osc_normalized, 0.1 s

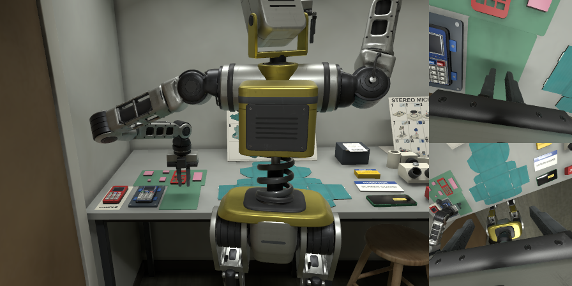R 338 -47 554, 0 0 -100, 0 -100 0, 110. L 270 335 50, 0 0 -100, 13 -99 0, 20. Base. Camera -869 4 589, 94 17 -31, 17 -98 -3

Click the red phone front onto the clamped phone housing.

[0.000, 0.000, 0.000, 0.000, 0.000, 0.000, -1.00, 0.053, 0.020, 0.012, 0.000, 0.000, 0.000, -0.09, 0.000, 0.000, 0.000]
